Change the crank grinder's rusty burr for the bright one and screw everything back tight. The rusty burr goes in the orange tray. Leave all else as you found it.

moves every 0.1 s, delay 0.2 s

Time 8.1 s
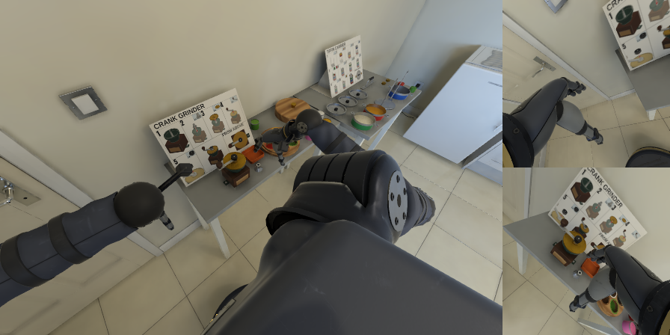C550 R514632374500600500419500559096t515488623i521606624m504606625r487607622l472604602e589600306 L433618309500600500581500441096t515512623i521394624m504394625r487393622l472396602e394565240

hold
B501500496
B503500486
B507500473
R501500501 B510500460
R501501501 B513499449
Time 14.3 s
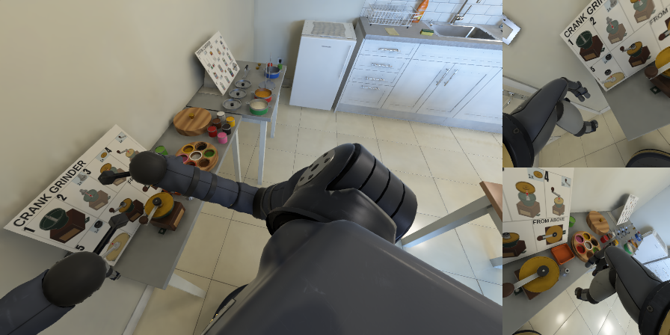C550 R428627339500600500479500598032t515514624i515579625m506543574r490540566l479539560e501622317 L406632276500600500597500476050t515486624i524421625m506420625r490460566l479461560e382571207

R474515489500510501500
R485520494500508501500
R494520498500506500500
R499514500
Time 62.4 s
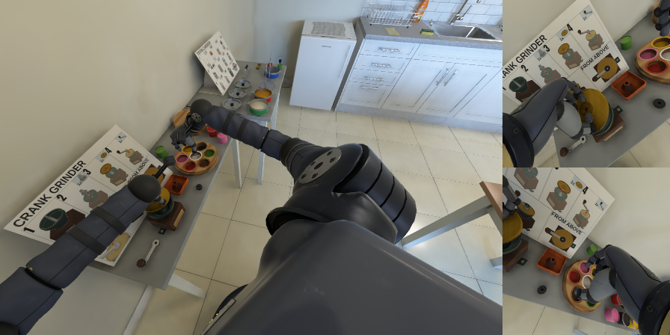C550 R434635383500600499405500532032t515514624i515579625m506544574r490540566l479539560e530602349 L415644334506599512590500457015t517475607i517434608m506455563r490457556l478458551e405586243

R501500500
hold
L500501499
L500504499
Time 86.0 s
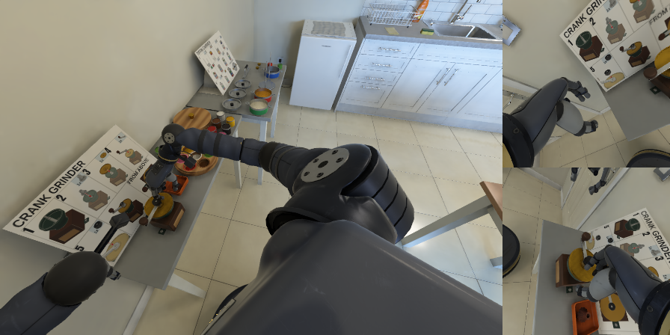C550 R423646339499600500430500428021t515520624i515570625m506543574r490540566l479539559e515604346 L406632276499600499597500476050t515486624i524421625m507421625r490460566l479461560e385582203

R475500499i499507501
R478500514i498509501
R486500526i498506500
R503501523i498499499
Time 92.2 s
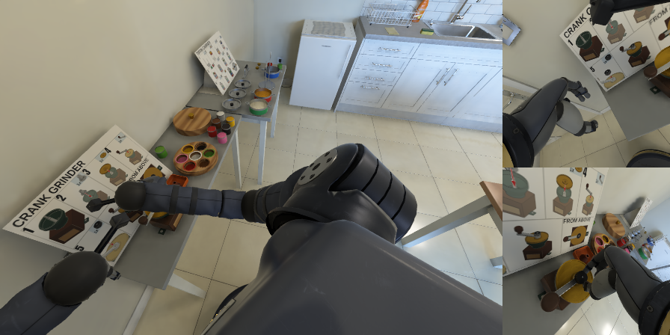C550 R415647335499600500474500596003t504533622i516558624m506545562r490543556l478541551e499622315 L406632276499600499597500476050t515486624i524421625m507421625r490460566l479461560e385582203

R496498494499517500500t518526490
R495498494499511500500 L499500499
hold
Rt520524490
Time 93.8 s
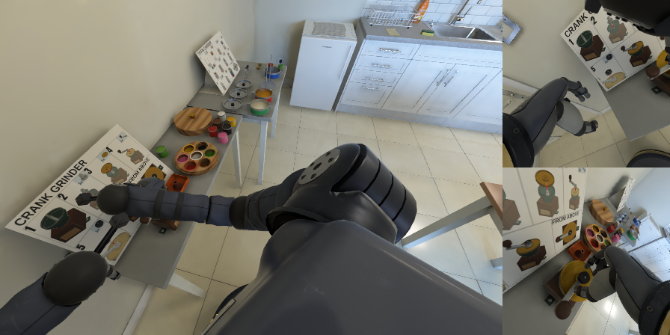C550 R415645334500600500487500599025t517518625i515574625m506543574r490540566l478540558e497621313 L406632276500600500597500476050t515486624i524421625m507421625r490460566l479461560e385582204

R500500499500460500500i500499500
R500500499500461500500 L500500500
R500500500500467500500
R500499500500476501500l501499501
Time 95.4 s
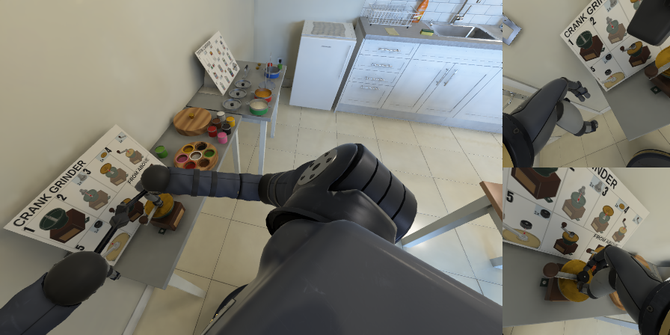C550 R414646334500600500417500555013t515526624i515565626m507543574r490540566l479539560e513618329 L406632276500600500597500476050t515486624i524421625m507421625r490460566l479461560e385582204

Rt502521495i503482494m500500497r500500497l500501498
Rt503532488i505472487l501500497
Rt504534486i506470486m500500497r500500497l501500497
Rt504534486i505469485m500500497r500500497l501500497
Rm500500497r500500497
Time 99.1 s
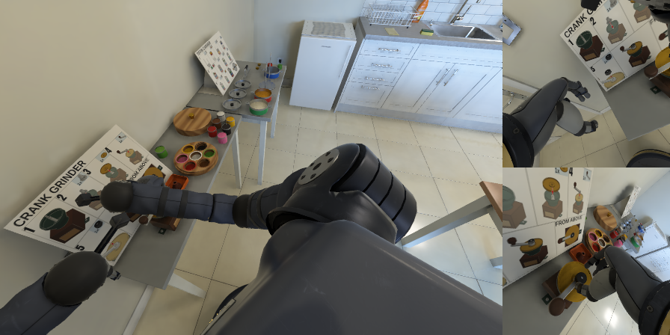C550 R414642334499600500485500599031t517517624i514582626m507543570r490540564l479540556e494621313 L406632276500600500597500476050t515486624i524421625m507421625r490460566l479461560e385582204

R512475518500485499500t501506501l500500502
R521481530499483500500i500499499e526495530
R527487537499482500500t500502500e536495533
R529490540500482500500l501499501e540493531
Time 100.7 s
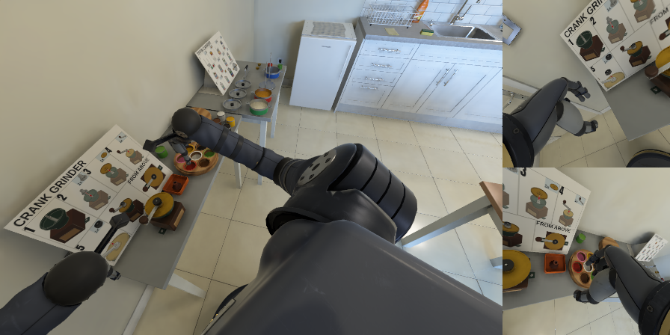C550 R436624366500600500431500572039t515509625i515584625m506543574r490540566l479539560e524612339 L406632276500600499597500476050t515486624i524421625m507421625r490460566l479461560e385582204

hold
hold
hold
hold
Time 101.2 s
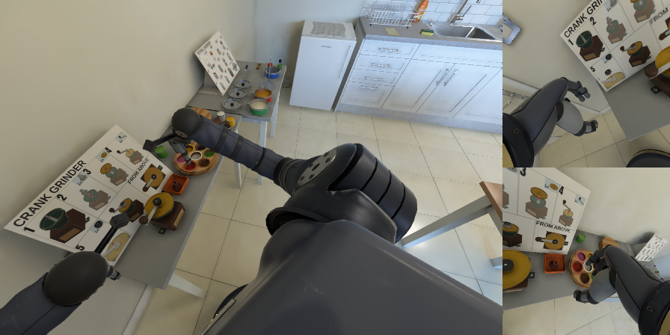C550 R436624366500600500431500572039t515509625i515584625m506543574r490540566l479539560e524612339 L406632276500600499597500476050t515486624i524421625m507421625r490460566l479461560e385582204

done
